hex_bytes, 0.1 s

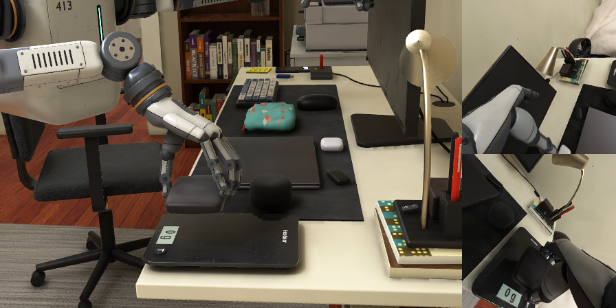R -59 347 882, 0 98 -21, 99 -3 -11, 76, tips 15 2 124, 21 93 125, 4 93 126, -13 89 122, -27 89 109. L 182 119 1203, 0 100 0, -78 0 63, 96, tips 15 12 123, 21 -106 124, 4 -106 125, -13 -107 122, -28 -104 102. Camera 439, -1 32 95, 100 3 0

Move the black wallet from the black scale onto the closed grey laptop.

8A88317C58008008005C7800800800800800800800800800800800800800800800800800800800800800000800800800800800800800800800800800800800800800
